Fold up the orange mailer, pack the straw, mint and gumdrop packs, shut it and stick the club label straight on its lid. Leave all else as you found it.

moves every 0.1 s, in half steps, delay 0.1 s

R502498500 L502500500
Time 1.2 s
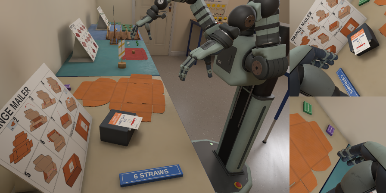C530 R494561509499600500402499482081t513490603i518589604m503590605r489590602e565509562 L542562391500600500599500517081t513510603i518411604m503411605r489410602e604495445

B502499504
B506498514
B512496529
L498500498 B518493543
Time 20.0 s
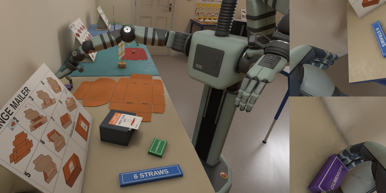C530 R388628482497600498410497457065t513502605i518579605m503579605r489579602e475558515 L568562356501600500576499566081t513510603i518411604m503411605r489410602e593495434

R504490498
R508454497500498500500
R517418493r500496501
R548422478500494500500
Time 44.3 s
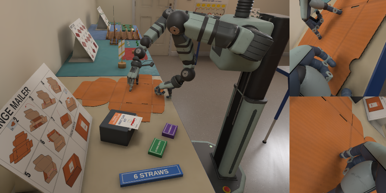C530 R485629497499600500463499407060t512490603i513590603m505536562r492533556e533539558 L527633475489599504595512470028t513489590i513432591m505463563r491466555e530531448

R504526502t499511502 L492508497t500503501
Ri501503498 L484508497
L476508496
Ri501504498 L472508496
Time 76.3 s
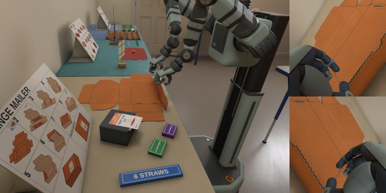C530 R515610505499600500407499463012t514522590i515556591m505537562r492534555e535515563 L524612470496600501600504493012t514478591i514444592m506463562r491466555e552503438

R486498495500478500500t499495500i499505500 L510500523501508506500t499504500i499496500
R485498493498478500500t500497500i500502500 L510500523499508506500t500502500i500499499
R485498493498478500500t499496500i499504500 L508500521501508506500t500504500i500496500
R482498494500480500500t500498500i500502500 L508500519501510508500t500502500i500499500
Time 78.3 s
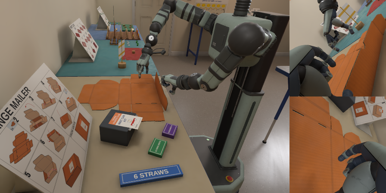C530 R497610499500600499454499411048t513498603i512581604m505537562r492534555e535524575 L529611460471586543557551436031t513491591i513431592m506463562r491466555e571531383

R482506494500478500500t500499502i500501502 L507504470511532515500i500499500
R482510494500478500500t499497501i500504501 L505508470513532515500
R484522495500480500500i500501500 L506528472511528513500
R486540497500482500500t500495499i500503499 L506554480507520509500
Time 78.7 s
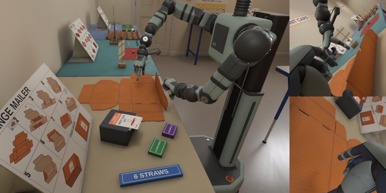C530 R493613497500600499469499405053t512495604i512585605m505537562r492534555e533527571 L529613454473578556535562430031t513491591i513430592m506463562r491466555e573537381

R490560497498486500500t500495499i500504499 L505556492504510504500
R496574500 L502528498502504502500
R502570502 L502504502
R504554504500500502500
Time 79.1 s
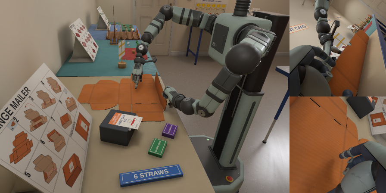C530 R491628497500600498475498403060t512490603i512589604m505537562r492534555e530537566 L530621452475576559530564430031t513491591i513430592m506463562r491466555e571544382

R502534502
hold
hold
R501522508t501504502i501501500
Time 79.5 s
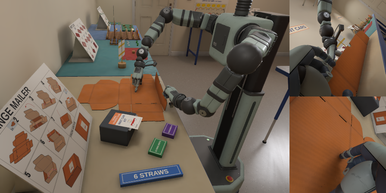C530 R491630496499600498475498403063t512487602i512588604m505537562r492534555e530538565 L530620452474576559530565430031t513491591i513430592m506463562r491466555e570544382

hold
hold
Rt500505502i501502500
Rt500506502 L496498502
hold
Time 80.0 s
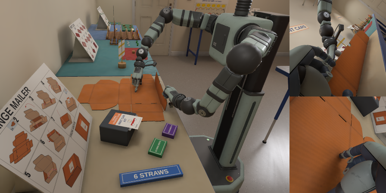C530 R491630496499600498475498403063t513487602i513588604m505537562r492534555e530538565 L530620452475576559530565430031t513491591i513430592m506463562r491466555e570544382

Rt500507502i500502499
hold
Rt499508502
Rt499508503i500503499 L494498499
Rt499509503 L471496491500504500500
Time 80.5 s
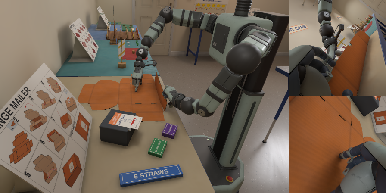C530 R491630496499600498475498403063t513487602i513588604m505537562r492534555e530538565 L529620452475576559530565430031t513491591i513430592m506463562r491466555e570544382

L445492485498508500500
Rt499509503 L430492496496516498500
L430490518496526498500
Rt500509503 L442490541496530500500
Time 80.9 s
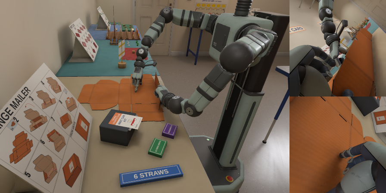C530 R491630496499600499475498403062t513488603i513590604m505537562r492534555e530538565 L517619452483578560522563425032t514491591i513430592m506463562r491466555e563545387

R503522506 L459490559498528500500t499500500
Rt499510503 L482492567498526500500
L504494567498526500500t499500500
L525498564500524500500
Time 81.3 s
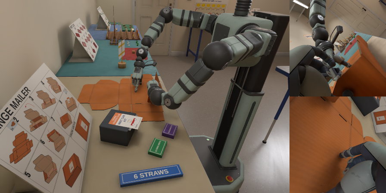C530 R491630496499600499475499403062t513488603i513590604m505537562r492534555e530538565 L513617465496579561505562421032t513491591i513430592m506463562r491466555e554547397

Ri500501500 L539504558500522500500
Rt499511503 L542508544500520500500
L540510530500516500500
L525508516
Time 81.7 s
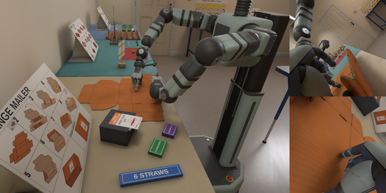C530 R491630496499600499475499403062t513489603i513590603m505537562r492534555e530538565 L522619475505579562494562422032t512491591i513430592m506463562r491466555e551546402

Ri499500500
hold
Ri500499500 L494500495500498500500
L468494473500488500500
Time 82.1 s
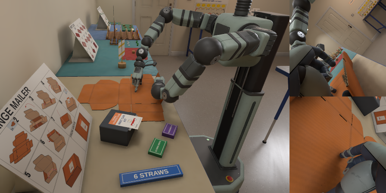C530 R491630496499600499475499403062t513489603i513590603m505537562r492534555e530538565 L523619475505579562493562422032t512491591i513430592m506463562r491466555e551546402

Rt499511503 L444488447500476500500t501500500
Rt499512503 L454494424500468498500e534504451
Ri500498501 L487504419500466500500
L540508451500472500500
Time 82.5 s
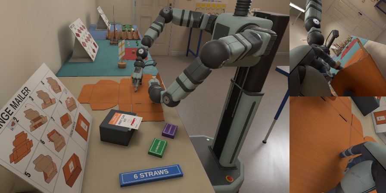C530 R491630496499600499475499403062t513489603i513590603m505537562r492534555e530538565 L514618461492579561510562422032t513491591i513430592m506463562r491466555e557546393

L577508493498480500500
L575506533496486500500
L550504552496490500500
Ri500498501 L498502544
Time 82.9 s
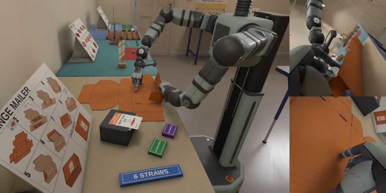C530 R491630496499600499475499403062t512489603i512590603m505537562r492534555e530538565 L528619464484580558520560423032t513491591i513430592m506463562r491466555e561540390

Rt500513503 L461500515
L475500470
L500500436t499500500
Ri500498500 L471500435496498500500
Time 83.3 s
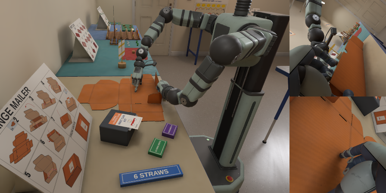C530 R491630496499600499475499403062t513489603i513589604m505537562r492534555e530538565 L524619460484580558520560423032t513491591i513430592m506463562r491466555e562541389

R504520502t499514503 L428502452490498499500t499499500i500501500
R505500488498504498500e500508502 L407506464478498498500
R509482467498506498500i501496501 L407508464468498497500
R515478439498510500500i501496501 L411506462462498499500
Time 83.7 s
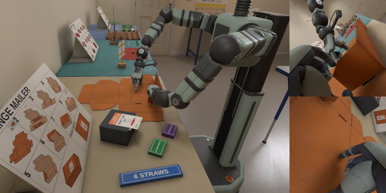C530 R492628493500600499472499404052t512498605i513587604m505537562r492534555e529538564 L506621450485588545522548415030t512490591i513431592m506463562r491466555e558539393

R519484425498512502500t501503501i500500501 L415504459462498499500t501500500
R515502445500510502500t501492498i500503500 L417504461462496499500t500499500i500502499
R511518471t501489498 L417512463464496499500t501500500i500500499
R503526490t500490498 L419530465472498500500
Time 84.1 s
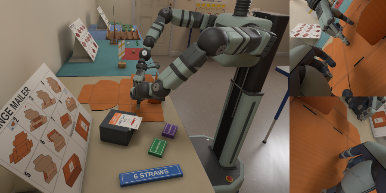C530 R494629481500600499466499406055t513495605i513589604m505537562r492534555e528538556 L487623440485597519524522405029t513490591i513432591m506463562r491466555e551538403

R500528500 L428548470482498500500
R503526506t500498499 L459548484i500500501
L486538501496498500500
L497520514
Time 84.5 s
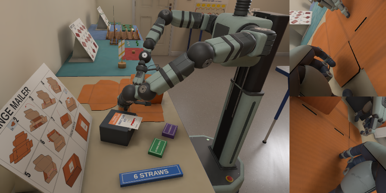C530 R494629480499600499466498406062t513488603i512588604m505537562r492534555e528540555 L477632437485598511524515404030t513490591i513431592m506463562r491466555e547553409

L498508518t499500500
Rt500501501i500501500 L500508522
L500506522
Ri501501500 L501500516
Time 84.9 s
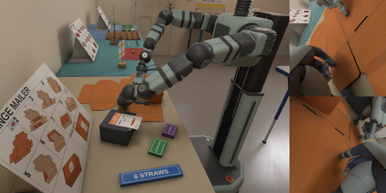C530 R494629480499600499466499406062t512488603i512588604m505537562r492534555e528540554 L477632440485598510525514404030t512490591i513431592m506463562r491466555e546552411

Rt500502500 L501492508t501501500
Ri501502499 L501482506
L501472506t501500500
Rt500503501 L501468510
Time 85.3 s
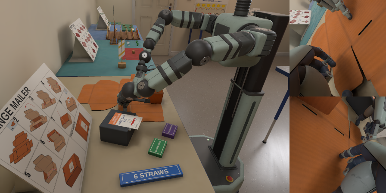C530 R494629480499600499466499406062t513488602i513589603m505537562r492534555e528540555 L477629441485598510525514404031t512491591i513431592m506463562r491466555e546548411

Rt500503501 L499466514
Rt500504501 L499466516
Rt500505501 L498466520
Rt500506501 L498470524
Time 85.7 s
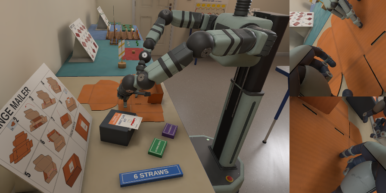C530 R494629480499600499466499406062t513489603i513590603m505537562r492534555e528539554 L477622444485598510525514404030t513490591i513431592m506463562r491466555e546541412

R505524510498500500500t500507501 L498474526
Ri500499500 L498484518
R503524508
Rt499505501i500498501
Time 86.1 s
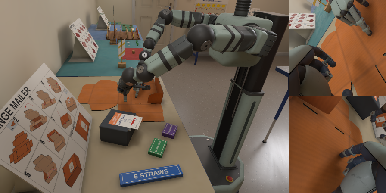C530 R494629480500600500466500406061t513490603i513591603m505537562r492534555e528539554 L476618448485598510525514404030t513490591i513431592m506463562r491466555e546537413

Ri500496501
Rt499504501i500494502
Ri500493502
Ri500492503
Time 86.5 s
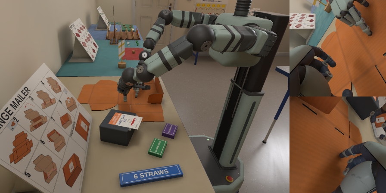C530 R494629480499600499466499406062t513488602i513589603m505537562r492534555e528540554 L476618448485598510525514404030t513490591i513431592m506463562r491466555e546537413

Ri500490503
Ri500489503
Rt499506501
Rt498506501i500489503
Ri500488503
hold
Ri500488502
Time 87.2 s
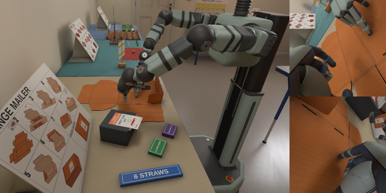C530 R494629480499600498466498406061t513488602i513587604m505537562r492534555e528540555 L476618448485598510525514404030t513490591i513431592m506463562r491466555e546537413

hold
hold
Ri501488503
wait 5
Rt498507501
hold
Rt497507501
hold
Rt497506501
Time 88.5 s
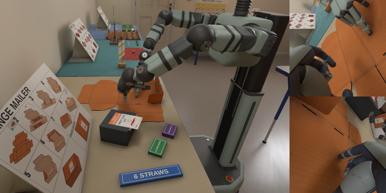C530 R494629480499600498466498406061t513488602i513587604m505537562r492534555e528540555 L476618448485598510525514404030t513490591i513431592m506463562r491466555e546537413

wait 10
Rt496507501
hold
hold
hold
hold
L503522466500502500500
L506544436
L507558442
L503560468
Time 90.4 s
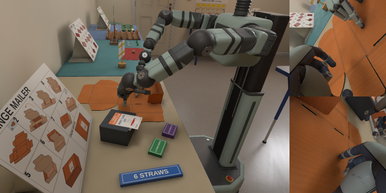C530 R494629480499600498466498406061t513488602i513586605m505537562r492534555e528540555 L477624439485598511524514404030t513490591i513431592m506463562r491466555e547546409

L501550490
L500534502
L499516506
hold
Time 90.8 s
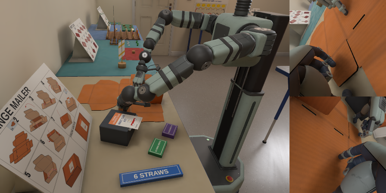C530 R494629480499600498466498406061t512488602i513586605m505537562r492534555e528540555 L477632437484598511524514404030t513490591i513431592m506463562r491466555e547554410

hold
Rt497506501
hold
hold
hold
Lt500501500
hold
Rt498506501
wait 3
Ri502488502
hold
Lt500502501
hold
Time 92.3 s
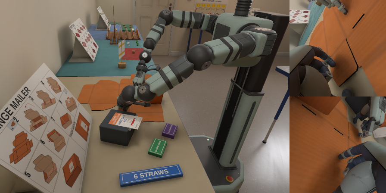C530 R494629480499600498466498406061t513488602i513586604m505537562r492534555e528540555 L477632437485598510524513404030t513490591i513431592m506463562r491466555e547554410

hold
hold
Lt499501500
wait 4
Ri501489503
hold
hold
hold
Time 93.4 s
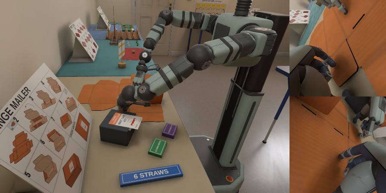C530 R494629480499600498466498406060t513488602i513586605m505537562r492534555e528540555 L477632437485598510524513404030t513490591i513431592m506463562r491466555e547554410

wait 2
L501508506
Ri500489502 L503504510
R505524510 L503504516
L502504522t501500500
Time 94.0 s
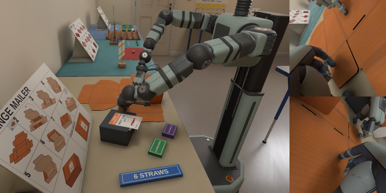C530 R494629480499600498466498406060t512488602i513586605m505537562r492534555e528540555 L477632438485598510524514404031t512491591i513431592m506463562r491466555e547552411

L500504524t501499500
R503524510i501489502 L500502522
L501496514t501499500
L501490510
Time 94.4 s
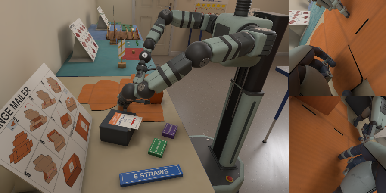C530 R494629480499600498466498406060t512488602i513586605m505537562r492534555e528540555 L477632441485598510524514404031t512491591i513431592m506463562r491466555e546551412

L501480510
L501472512t502498500
L499468516t502498499
L498468518e503472494
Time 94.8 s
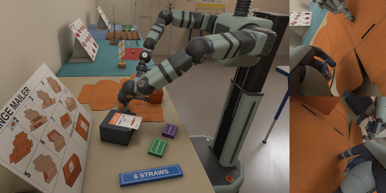C530 R494629480499600498466498406060t512488602i513586605m505537562r492534555e528540555 L477627442485598510524514404032t512492592i513431592m506463562r491466555e546546411

L500468522t502497499e504470496
Rt498506501 L500466526t502497499e498472504
L499468532t502497499
L499474534
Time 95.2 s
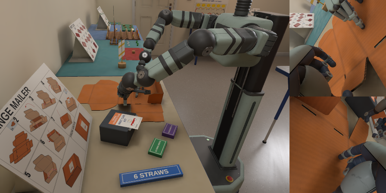C530 R494629480499600498466498406060t512488602i513586605m505537562r492534555e528540555 L476620446485598510524514404030t513490591i513431592m506463562r491466555e546539411

L500486524t502497499
hold
hold
hold
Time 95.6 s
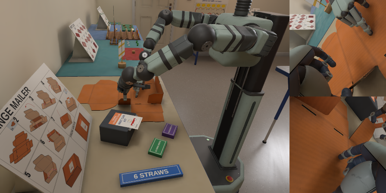C530 R494629480499600498466498406060t512488602i513586605m505537562r492534555e528540555 L476617448485598510524514404028t513488590i513431592m506463562r491466555e546537412

Lt502500500
hold
Lt501501500
hold
Lt501501500
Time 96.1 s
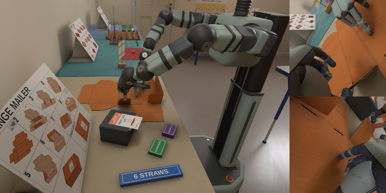C530 R494629480499600498466498406060t512488602i513586605m505537562r492534555e528540555 L476618448485598510524514404029t513489590i513431592m506463562r491466555e546537412

Lt501501500
hold
hold
hold
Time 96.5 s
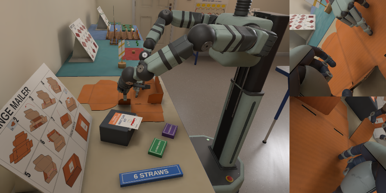C530 R494629480499600498466498406060t512488602i513586605m505537562r492534555e528540555 L476618448485598510524514404030t513490591i513431592m506463562r491466555e546537412

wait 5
Rt499506501i502489503 Lt502500500
hold
hold
Rt498506501i501489502
hold
Ri501490502
hold
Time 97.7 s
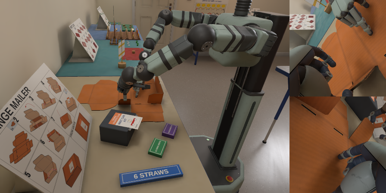C530 R494629480499600498466498406060t513488602i513586605m505537562r492534555e528540555 L476618448485598510524514404030t513490591i513431592m506463562r491466555e546537412

hold
Ri501489502
L503514488
Ri500489502 L506530456
L507548442
L504558454t499500500
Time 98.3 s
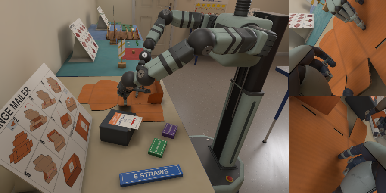C530 R494629480499600498466498406060t513488602i513586605m505537562r492534555e528540555 L477623440485598511524514404030t514490591i513431592m506463562r491466555e547543409

L502554482
Rt498506501 L499534508
L498512528
L497500538
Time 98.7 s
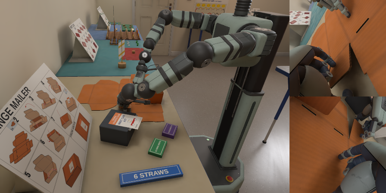C530 R494629480499600498466498406060t513488602i513586605m505537562r492534555e528540555 L477631440485598511524514404030t513490591i513431592m506463562r491466555e546551411

L496482542
L496460544
L496448550
L495454558
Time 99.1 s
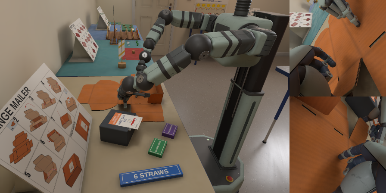C530 R494629480499600498466498406060t513488602i513586605m505537562r492534555e528540555 L476624450485598511524514404030t513490591i513431592m506463562r491466555e545542414

L492468566
L492488572
L492508570
L494528564t499499500
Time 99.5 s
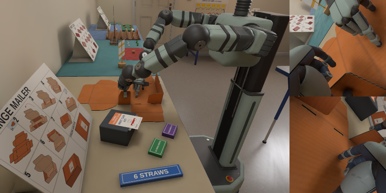C530 R494629480499600498466498406060t513488602i513586605m505537562r492534555e528540555 L475621464485598510524514404031t513490591i513431592m506463562r491466555e542539421

L496542552
L497550538
L498542522
hold
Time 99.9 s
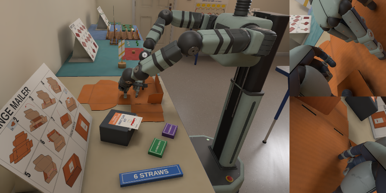C530 R494629480499600498466498406060t513489602i513586605m505537562r492534555e528540555 L474630473485598511524514404030t512490591i513431592m506463562r491466555e541547427

L502508502
hold
L503490488
L505454462
